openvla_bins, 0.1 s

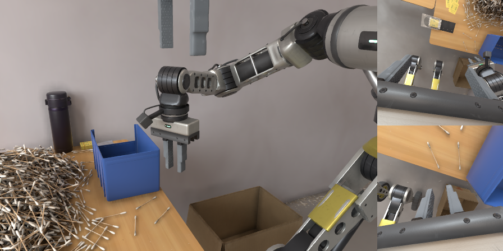R -32 96 782, 1 95 32, -82 -18 55, 26. L -12 -120 462, 0 95 32, -39 -29 87, 110. Camera 453, 0 -95 -32

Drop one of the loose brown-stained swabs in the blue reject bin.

123 142 123 128 119 126 61 128 128 128 128 128 128 255
